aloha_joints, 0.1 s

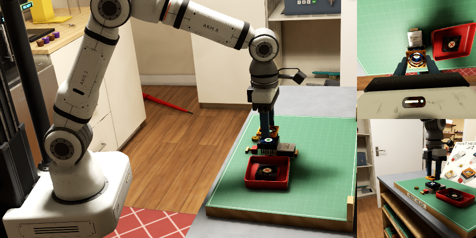R joints 0 23 94 0 63 15, 601 -3 104, 0 0 -100, -26 -97 0, 49. Torso joints 394. Camera 549 -1164 685, -14 90 -42, 99 9 -12
[0.003, 0.408, 1.637, -0.004, 1.095, 0.263, 0.44, 0.394]

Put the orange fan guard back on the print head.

[0.003, 0.413, 1.643, -0.004, 1.084, 0.254, 0.35, 0.394]
